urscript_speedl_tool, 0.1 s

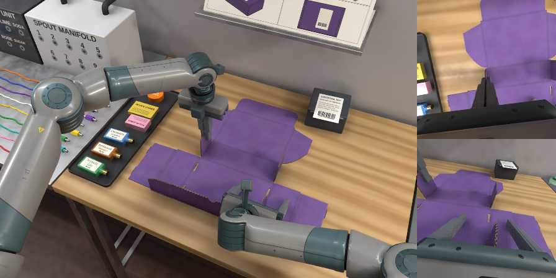R 127 906 611, 34 58 74, 91 0 -42, 120. L -25 863 800, 4 100 9, 91 0 -42, 2. Base. Camera 1785, -2 74 67, 100 2 0

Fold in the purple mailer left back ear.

speedl(in_tool([0.000, 0.000, 0.000, 0.00, 0.00, 0.00]), a=5) # right
rq_move(17) # right
speedl(in_tool([0.000, 0.000, 0.000, 0.00, 0.00, 0.00]), a=5) # left
rq_move(252) # left
set_base([0.000, 0.000, 0.00])
